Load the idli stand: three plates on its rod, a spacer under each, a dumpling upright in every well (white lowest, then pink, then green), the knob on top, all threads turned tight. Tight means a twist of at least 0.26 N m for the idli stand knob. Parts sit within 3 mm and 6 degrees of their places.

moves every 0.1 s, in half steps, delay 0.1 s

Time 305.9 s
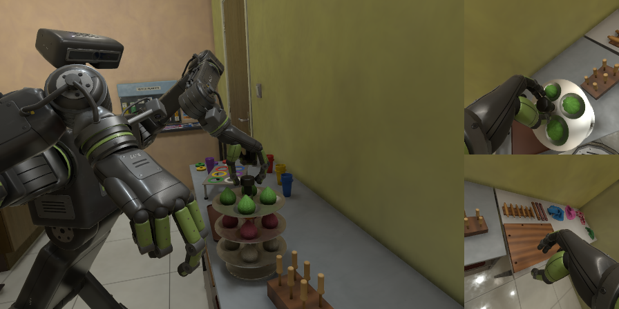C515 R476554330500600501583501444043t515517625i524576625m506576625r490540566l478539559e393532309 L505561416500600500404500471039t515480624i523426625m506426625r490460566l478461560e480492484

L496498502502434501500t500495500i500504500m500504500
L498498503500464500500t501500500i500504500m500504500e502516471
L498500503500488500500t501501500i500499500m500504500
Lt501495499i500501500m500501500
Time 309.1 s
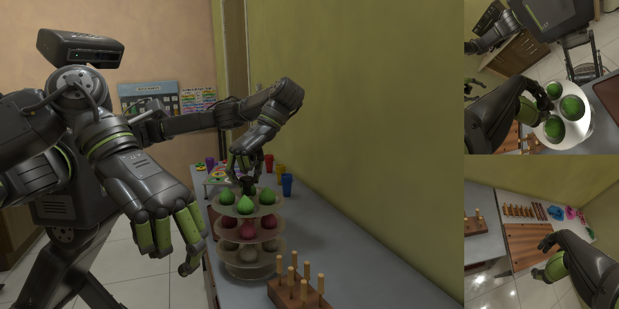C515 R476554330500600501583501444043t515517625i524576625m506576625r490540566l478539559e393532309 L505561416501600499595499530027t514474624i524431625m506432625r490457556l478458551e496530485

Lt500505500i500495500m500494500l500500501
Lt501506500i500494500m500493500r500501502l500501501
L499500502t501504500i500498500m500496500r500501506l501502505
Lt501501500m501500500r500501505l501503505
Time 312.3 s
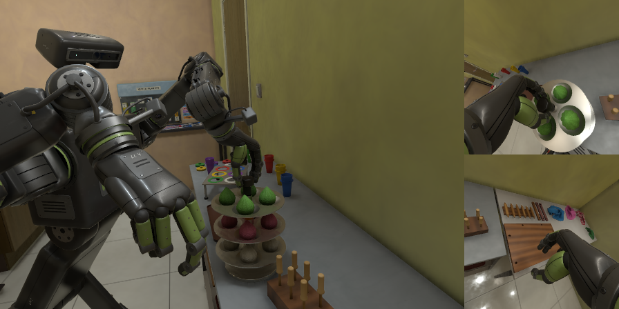C515 R476554331500600501583501444043t515517625i524576625m506576625r490540566l478539559e393532309 L505561417500600500431500427031t514478624i524433625m507432625r490460566l479461559e479495472

L498498503500542500500t504465487i498518494m499515494r500500497l501500497
L500500504499570502500i498519494r500500497
L500500504499594502500t503466487i497520494m500516494r500500497l501499498
L500500504500608500500r500500497l500500498
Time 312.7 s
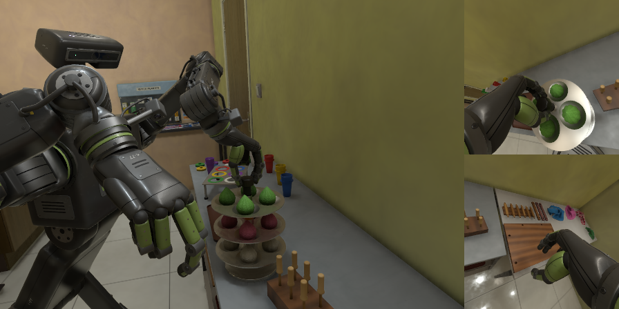C515 R476554330500600501583501444043t515517625i524576625m506576625r490540566l478539559e393532309 L505561416499600500413500450026t515475624i524433625m506433625r490460562l479461556e480494479

L498500503500610500500r500500497l500500498e519518597
L498500503500608500500
L498500503500610500500r500499497l500499498e520544595
L498500503497604501500
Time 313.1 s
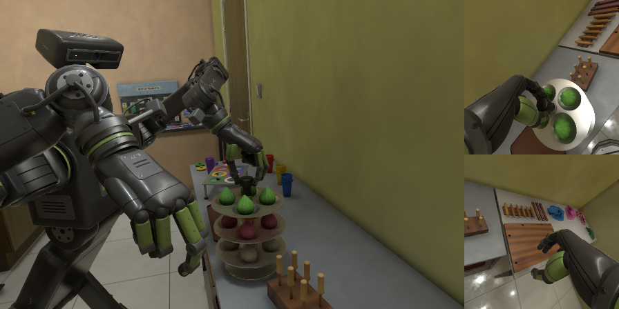C515 R476554330500600501583501444043t515517625i524576625m506576625r490540566l478539559e393532309 L505561416500600502404500528027t515475624i524433626m507433625r490460559l479460554e485498499

L497500505497596501500
L498500503500592500500r500499499l500499498e516554546
L498500503500590500500
L498500503499588502500
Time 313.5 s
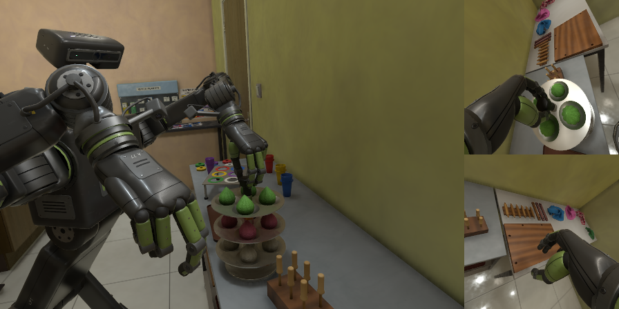C515 R476554330500600501583501444043t515517625i524576625m506576625r490540566l478539559e393532309 L505561416502600501447500585027t515475624i524433626m507433625r490459557l478459552e488509514

L500500504499588502500r499498499
L500500504500590500500
L500500504500596500500
L501500503502604501500
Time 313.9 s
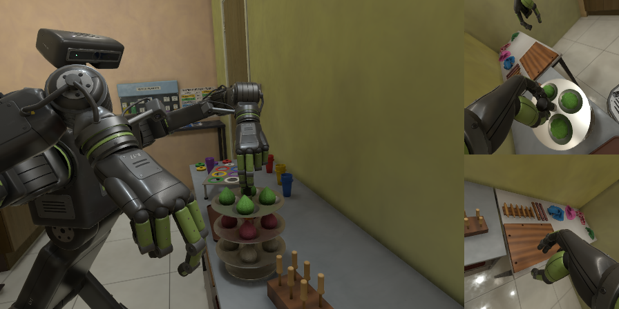C515 R476554330500600501583501444043t515517625i524576625m506576625r490540566l478539559e393532309 L505561417502600501510499600027t514475624i524433626m507433625r490457556l478458551e493523513

L501500503500608500500e517526409
L498500503500610500500
L498500503501598498500
L499500502501576498500
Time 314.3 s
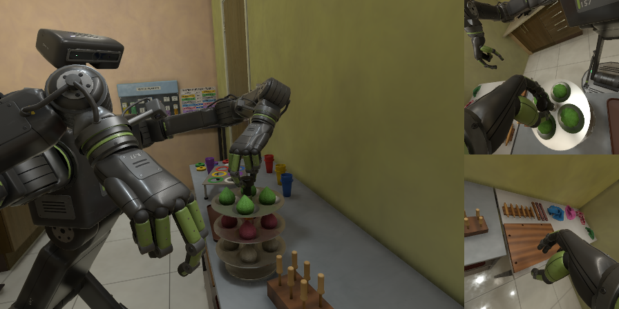C515 R476554330500600501583501444043t515517625i524576625m506576625r490540566l478539559e393532309 L505561417502600500577499563027t514475624i523433626m507433625r490457556l478458551e497530496

L499500502500548500500t501482495i499510497m499508497
L498500503500522500500t499500500i500501500m500501500
Lt500502500i500498500m500498500
Lt500503500i500495500m501496500
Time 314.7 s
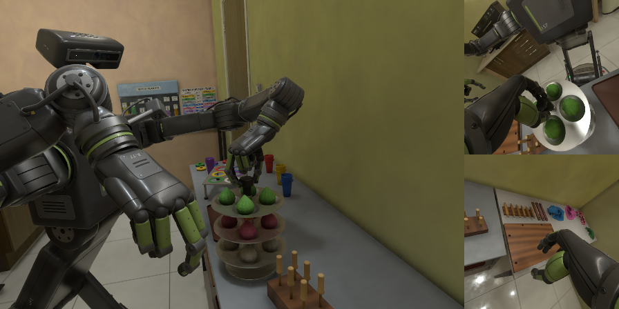C515 R476554330500600501583501444043t515517625i524576625m506576625r490540566l478539559e393532309 L505561417501600499596500529028t514476624i524433626m506433625r490457556l478458551e496530484

Lt501506500i500492500m500492500r500501502l500501501
Lm500492500r501503503l501502505
Lt501502500i500497500m499497500r500501505l500501504
Lt500499500i500500499m500501500r500501503l501502504
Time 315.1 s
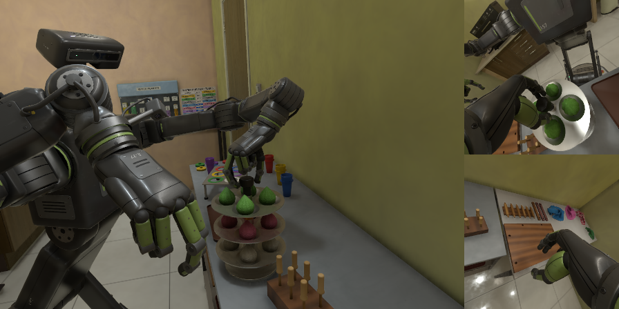C515 R476554330500600501583501444043t515517625i524576625m506576625r490540566l478539559e393532309 L505561417501600499596499529041t515482624i524425626m507425625r490458558l478460552e496530484

L499496502499488497500m500502500r500499504l501501504e501492510
L499498502499466497500t500499500i500501500r500499504l501501504
L500498504500438500500r500499503
L499500506500412500500r500500502e501496585
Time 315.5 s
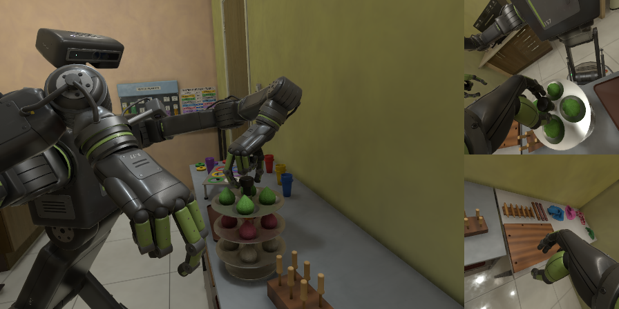C515 R476554330500600501583501444043t515517625i524576625m506576625r490540566l478539559e393532309 L505561416503600500592498540040t515481624i524426625m507426625r490459563l479461558e497530488

L498498503500396500500
L496496502498392499500r500501501
L497494501497394501500e481462575
L497496501497400501500r500501501e474440560
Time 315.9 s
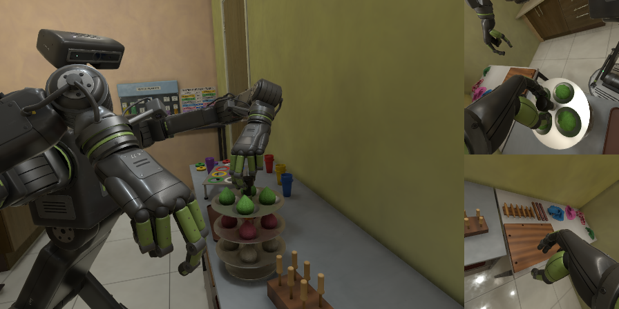C515 R476554331500600501583501444043t515517625i524576625m506576625r490540566l478539559e393532309 L505561417503600502543497590040t515481624i524426626m507426625r490459565l479461559e495527507

L497498501498408499500
L499498502498410499500e473430516
L498498503499412502500t500499500i500502500m500501500
L498496503499420502500t500495500i500506500m500505500
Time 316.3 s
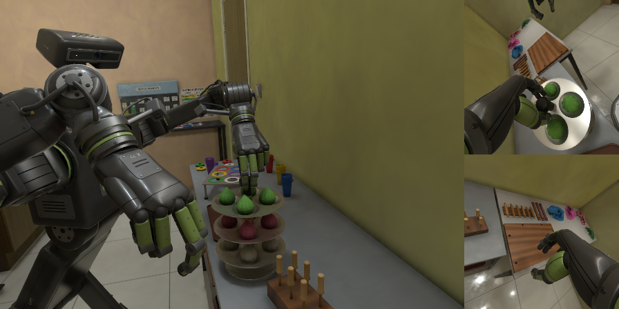C515 R476554330500600501583501444043t515517625i524576625m506576625r490540566l478539559e392532309 L505561416502600502474499597040t515481624i524426626m507426625r490460566l479461559e490514515

L499498502500434500500i500506500
L499498502498456499500t500495500i500506500m500505500
L499498502498480499500t500495500i500501500m500505500
Lt501493499i499505499m500503499
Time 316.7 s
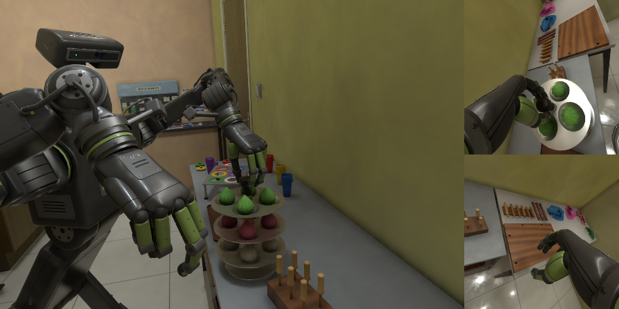C515 R476554330500600501583501444043t515517625i524576625m506576625r490540566l478539559e393532309 L505561416502600501433500574031t514477625i524431626m507430625r490460566l479461559e487504511

Lt503480495i498511497m499509497r500500498l500499498
Rt500502500m500499500 Lt504471490i498516495m499513495r500500497l501500497
R501500506501498498500t500506500i500491500m500495500 L498498503500514500500t503476492i498514496m499511496r500500497l501500497e500502504
R508502510502492497500 L498498503500534500500t503475492i498515496m500512496r500500497l501499497
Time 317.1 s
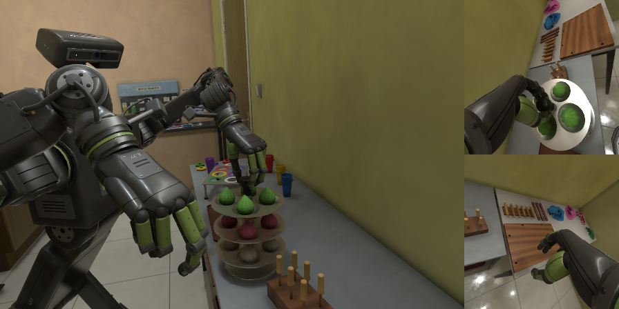C515 R476554330500600501583501444043t515518625i524576625m506576625r490540566l478539559e393532309 L505561416502600501431501573028t515475624i524433626m506432625r490460564l479461557e487504511

R515506517503486492500t500506500i500496500m500495500 L498498503500556500500t502475492r500500497l500500498
R521508523505480489500t500505500i500497500m500495500 L498498503500574500500r500500497l500500498e523566519
R525512525505476489500t501505499m500498499 L496498502500586500500r500500497l500500498e536600503
R528514527506474487500t500501500i500499500m500499500 L498498503500592500500e538614484
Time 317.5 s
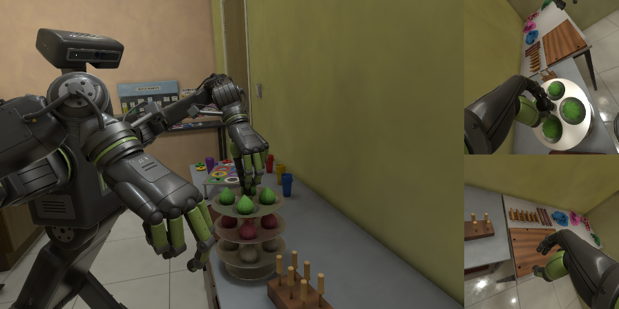C515 R480555333505600504588498453029t515525625i524568625m506569625r490540566l478539559e392533309 L505561416502600501463500593027t515475624i524433626m506432625r490460560l479461554e489512515

R531514529506472483500t500507498i499498499m500497499 L498500503500592500500r500499497l500499498
R533514530506468483500t500499500i500501500m500501500 L498500503500578500500
R533514530508468484500t501507498i500497499m500497499r500500499l500500499 L498498503500558500500t502482495i498511497m500508497r500500499
R535516531508468484500t501512497i499494499m500495499r500500497l501500497 L498498503500532500500t500495499i500503499m500502499r500500501l500500501
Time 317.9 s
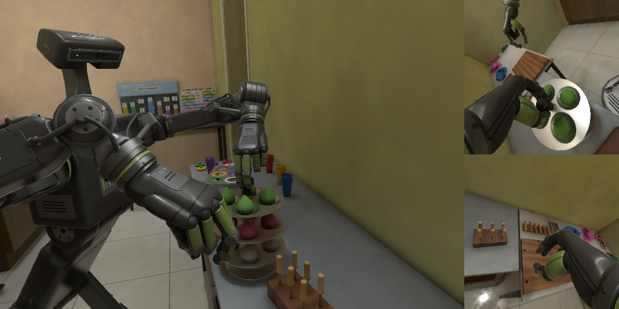C515 R487559339514599510596489472022t515530624i523566625m506567625r490540566l478539559e391535309 L505561417502600500526499597027t515475624i524433626m506432625r490459557l479460552e495530510

R534516533509468482500t501515496i499492498m500493498 L498498503501506498500t500501500i500499500m500499500r500501502
R534516533509468482500t499494502i500503501m500502501r500500501l500500501 L498498503501476498500t500503500i500496500m500496500l500501501
R532516532506468483500t499488503m500504502l500500502 L498498503500452500500t500504500i500493500m500495500
R531514529505470484500 L498500503500430500500t501505500i499493500m500494500r500500503l501501503e487464536
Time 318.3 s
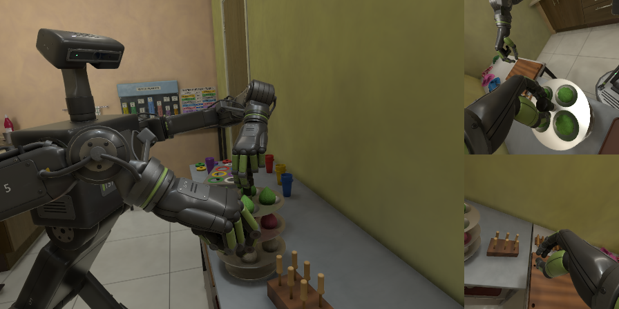C515 R495563346522595521598479495007t516540621i523561624m506562623r491540564l479539557e392537308 L505561417502600501532499595032t514477624i524431626m506430625r491460559l478460553e496530509

R531514526507472485500l500500501 L499498502500416500500t501503500i500496500m500497500r500500504l501500504e480442535
R531514526507472485500 L499496502498410499500t500501500i500500499r500501503l501501503
R531516526507472485500 L497498501500408500500t500499500m500501500r500500502l500500502
R531514526505472484500 L497498501500406500500i500501500r500500502l500500502
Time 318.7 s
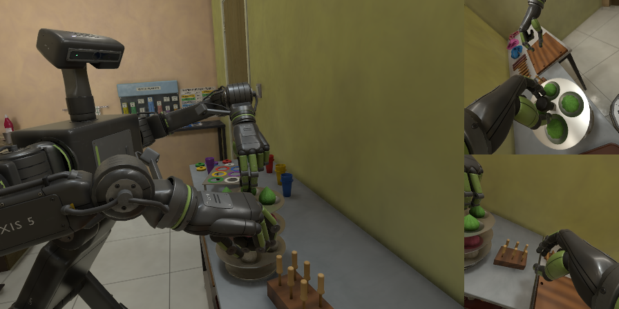C515 R503567352526591530594468515023t515528624i523566625m506566625r491540566l479539559e396539308 L505561417502600501475499597041t515481624i524425626m506425625r491460562l479461556e492520515

R532514527505472484500 L499498502500404500500l500500502
R533514530508470484500 L499498502500402500500r499500502e490446441
R534516533508468484500 L499498502500398500500l500500501
R529514533506468483500 L499498502498404499500t500495500i500506500m500505500r500499502
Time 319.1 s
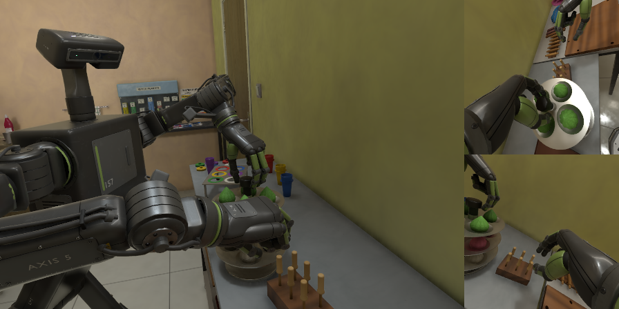C515 R510570358529586541584457532023t515528624i523566625m506566625r491540566l479539559e404542309 L505561417500600502418499558039t515480624i524426626m506426625r490460565l479461558e489509507

R523510535506468483500 L498498503498422499500e488470429
R514506537506468483500 L498498503500446500500t500495500i500506500m500505500
R509502539506468483500 L498496503500474500500t500501500i500501500m500505500
R508502540506468483500 Lt501497499i499503499m500502499
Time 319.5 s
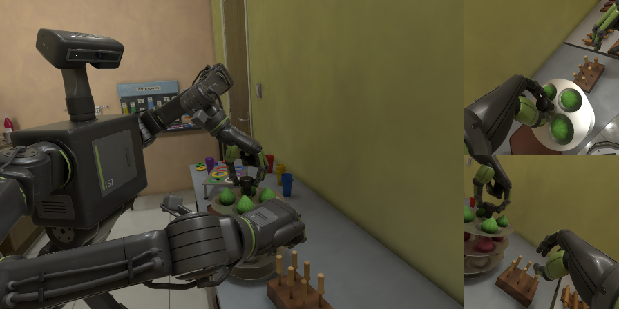C515 R515573365528581552569445548023t515528624i523566625m506566625r491540566l479539559e414550312 L505561416500600501400500504031t514477625i524431626m506430626r490460566l479461559e487502494

R508502540506468483500 Lt502483496i498510498m500508497r500500498l500499499
R507502538509468482500e547548530 Lt503470490i498516495m499513494r500500497l501500497
R505502536509468482500e549552535 Lt504465487i498518494m499516493l501500497
R505504536506468483500e555544540 Lr500500497l501499497
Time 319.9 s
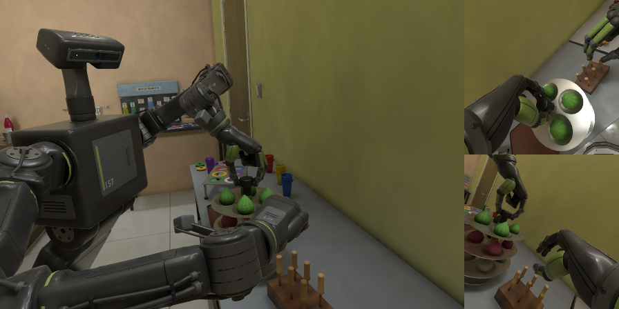C515 R517573374524574563548435558023t515528624i523566625m506566625r491540566l479539559e423559317 L505561416500600500400500501028t515475624i524432626m506432625r491459565l479461558e487502493

R507502538505468484500e558540546 Lt504466487i497519494m500516494r499500497l501500498
R507504538507468485500e560536552 Ll500500498
R508504536507470485500e558524551 Lr500500497l500500498
R506502532504474486500e551512544
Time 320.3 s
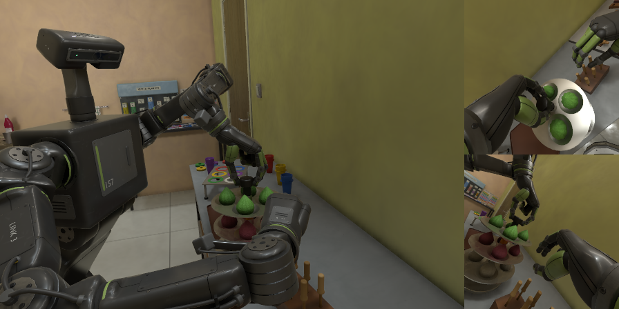C515 R519574381516567572525427563023t515528624i523566625m506566625r491540566l479539559e435568326 L505561416500600501400500501027t515474624i524433625m506433625r490460561l479461555e487502493

R504498524504482490500e539508536 Lr500499497l500499498
R500498514501488494500e525504525
hold
R498498503 Lr500499498l500499499
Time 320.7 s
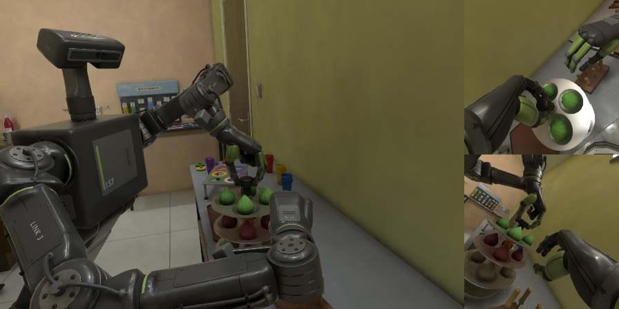C515 R520575386510564576510423563023t515528624i523566625m506566625r491540566l479539559e442570334 L505561416500600501400500501027t515475624i524433626m506433625r490459558l479460552e487501493

R499498502
hold
R497498508 Lr499499499
R494498517
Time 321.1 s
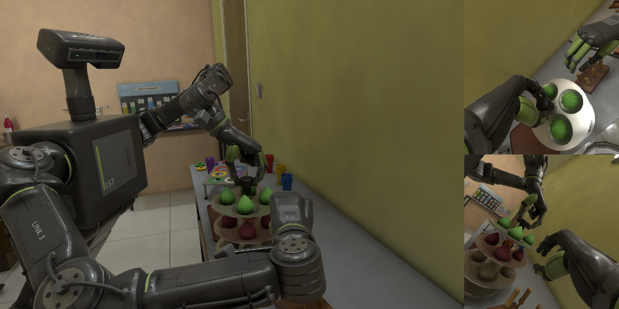C515 R520575387510564576509423564023t515528624i523566625m506566625r491540566l479539559e443570334 L505561416500600501400500501027t515474624i524433626m506433625r490458556l478459551e487502493

R490498527499502502500
R489498533
R488498537
R489496540
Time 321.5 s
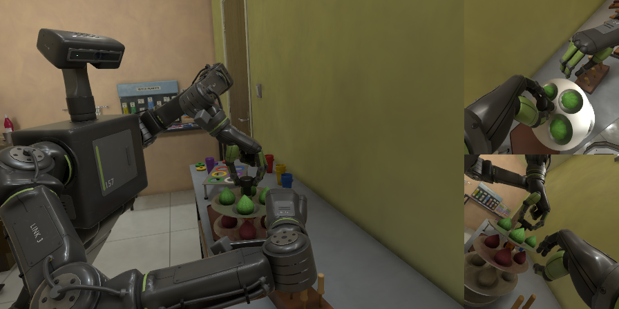C515 R518575392510565576510424564023t515528624i523566625m506566625r491540566l479539559e441572333 L505561416500600501400500501027t515474624i524433626m506433625r489457556l478459551e487502493

R489496536
R490498531
R492498524
R496498514
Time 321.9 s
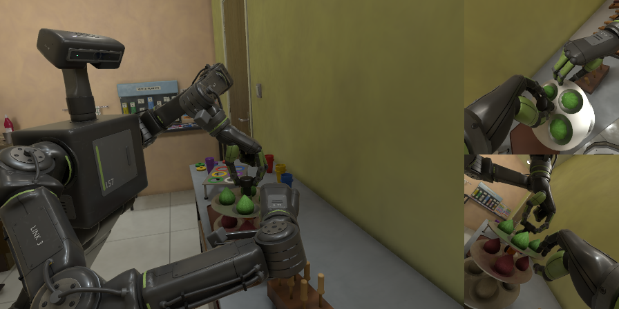C515 R516575399510565576510424564023t515528624i523566625m506566625r491540566l479539559e440574334 L505561416500600500400500501027t515474624i524433626m506433625r489457556l478459551e487502493

hold
hold
Rt500505500i500496500m500495500
hold
Ri500496500m500495500
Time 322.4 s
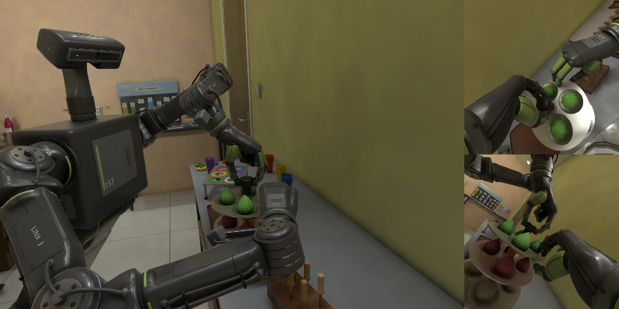C515 R516575400510565576510424564022t515529624i523566625m506565625r491540566l479539559e440574334 L505561416500600501400500501027t515474624i524433626m506433625r489457556l478459551e487502493

Rt500503500i500496500m500495500
Rt500503500i500496500m500495500
Rt500503500i500496500m500499499
Rt500499500i500496500m500500499
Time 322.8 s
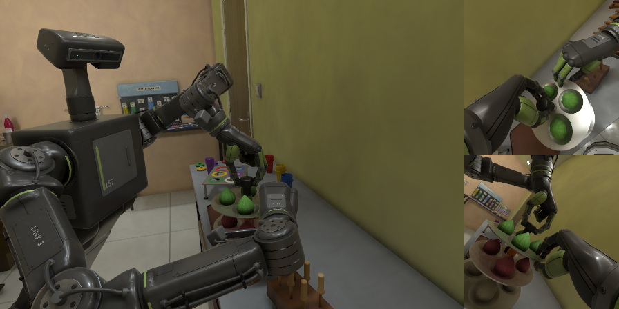C515 R516575400510565576510424564011t515533624i523560625m506559626r491540566l479539559e440574334 L505561416500600501400500501027t515474624i524433626m506433625r489457556l478459551e487502493

Ri500496500
Rt500504499i500499499m500497499
Rt501510497i499497498m500495498r499500498l500500498
Rt501515496i499495498m500493498r500500497l501500497
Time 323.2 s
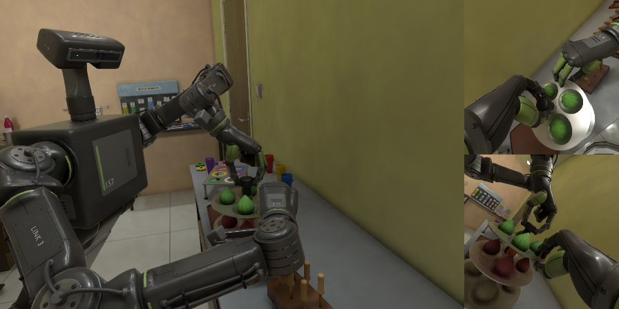C515 R516575400510565576510424564010t515533624i524557626m506559625r491540566l479539559e440574334 L505561416500600501400500501027t515474624i524433626m506433625r489457556l478459551e487502493

Ri499494498m500493497r500500497
Rm499492497r500500497l501501497
Rt501511497i499494498r500500497
Rr500500497l500500498
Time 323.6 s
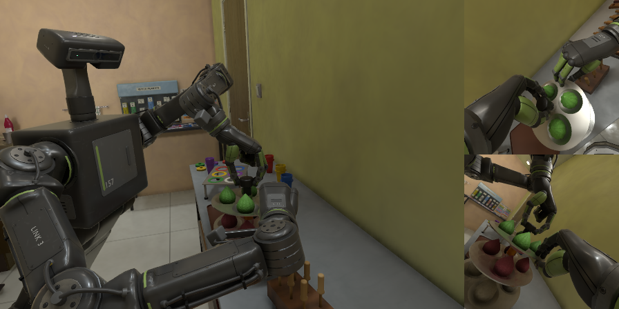C515 R516575400510564576510423563006t515536624i523557625m507559625r490540562l479539556e440574334 L505561416500600501400500501027t515474624i524433626m506433625r489457556l478459551e487502493

Rt501511496r500500497l500500498
hold
Rr500501498l500501498 L496498502500508500500t504462483i497522492m500518492
L496500502500526500500t504461483
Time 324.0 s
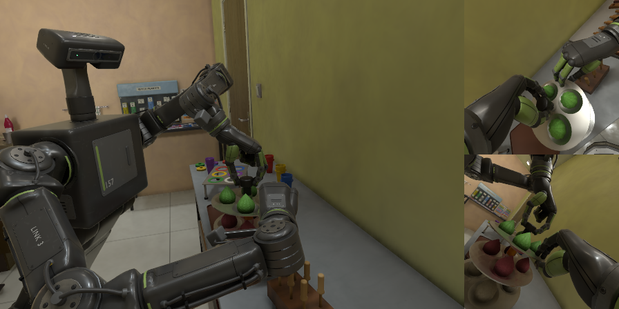C515 R516575400510564576510423563006t515536624i523557625m506558625r490540559l479540553e440574334 L505561416500600501400500501027t515474624i524433626m506433625r489457556l478459551e487502493

L498500503500542500500i496523492
Ri499495498m500492496r499501499l500501499 L499500502500548500500
L497502501500548500500
L496502502500548500500e505520541
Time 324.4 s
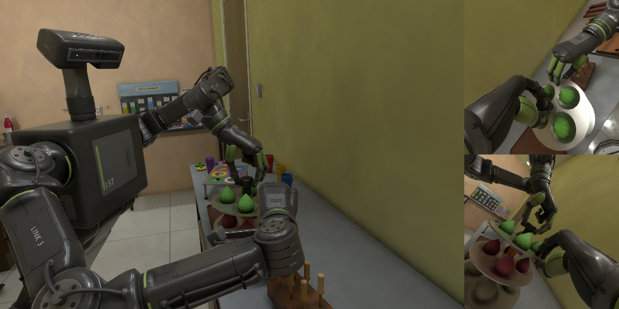C515 R516575400510564576510423563006t515536624i523557625m506558625r490541557l478541552e440574334 L505561416501600501404501526026t514474624i524433626m507433625r489457556l478459551e488504499

Rr500501499 L496504502500550500500
L496504502500550500500
L496504502499548502500
L496506502501548503500
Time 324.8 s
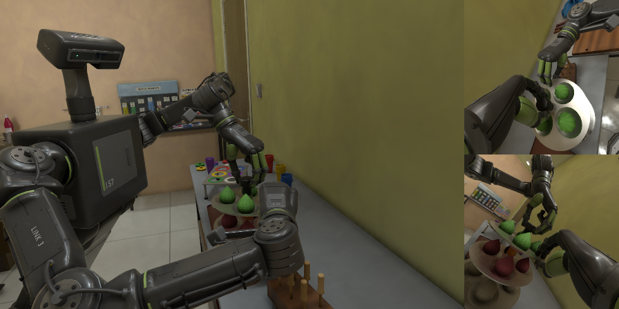C515 R516575400510564576510423563006t515536624i523557625m506558625r490542556l478542551e440575334 L505561416502600501419501559026t514474624i524433626m507433625r489457556l478459551e489509508

L496506502502550501500e505524527
L496508502500550500500
L496508502500548500500
L496508502502548501500t507461483
